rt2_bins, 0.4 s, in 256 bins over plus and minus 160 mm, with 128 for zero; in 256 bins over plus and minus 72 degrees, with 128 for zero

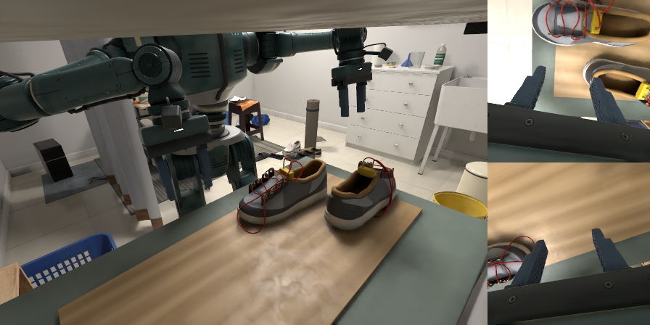R 446 -243 211, 21 1 -98, -1 -100 -2, 60. L 408 265 251, 20 0 -98, 1 -100 0, 60. Base. Camera 832 -354 447, -77 46 -45, 53 85 -6

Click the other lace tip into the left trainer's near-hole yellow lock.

1 128 128 128 128 128 128 116 128 128 128 128 128 128 116 128 128 128
